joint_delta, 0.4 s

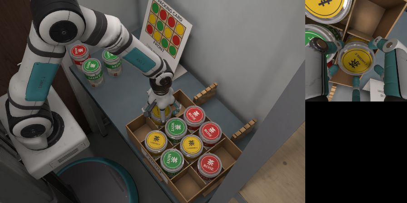R joints 14 24 125 0 30 -72, 476 -104 154, 1 0 -100, 54 84 0, 89, tips 0 -52 146, 50 -16 146, 31 43 146, -31 43 146, -49 -16 146. Torso joints 799. Base. Camera 121 -552 1155, 30 43 -85, 80 -60 -2

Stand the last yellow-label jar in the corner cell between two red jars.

R447458497498546554511t500494500i506497500m504505500r497504500l494498500 B500500500
